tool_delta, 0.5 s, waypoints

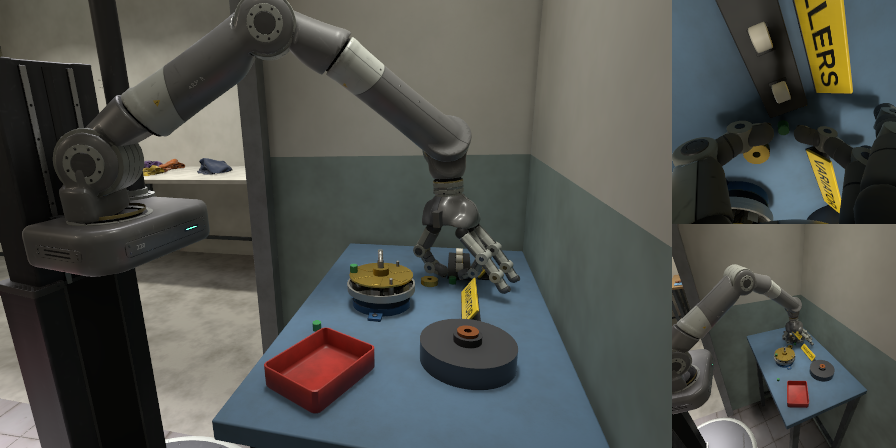R 233 345 826, 7 100 -5, 78 -8 -62, 23, tips 0 -24 158, 30 113 166, 0 22 161, -30 113 166. Base. Camera 361, -1 26 97, 100 4 0

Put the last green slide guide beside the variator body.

R482493455500499509499t500501500i500511491m500499500r500512491 B500500500
